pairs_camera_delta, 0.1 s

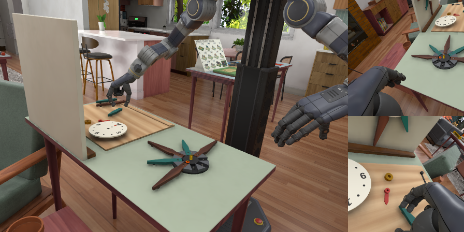R -235 -54 1072, -7 95 32, -100 -6 -3, 37, tips 14 21 124, 24 73 125, 6 73 125, -10 40 66, -21 39 59. L 292 44 572, -10 80 59, 99 1 14, 96, tips 15 12 123, 21 -106 124, 4 -106 125, -13 -107 122, -28 -104 102. Base. Camera 1217, 6 -93 -37

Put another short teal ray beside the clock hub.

R: position x=-26 y=-5 z=+45 rotation rx=-0.8 ry=+11.7 rz=+4.6 thumb thumb_x=+0 thumb_y=+0 thumb_z=+0 index index_x=+0 index_y=+0 index_z=+0 middle middle_x=+0 middle_y=+0 middle_z=+0 ring ring_x=+0 ring_y=+0 ring_z=+0 little little_x=-1 little_y=+0 little_z=-1 | L: position x=+0 y=+1 z=+0
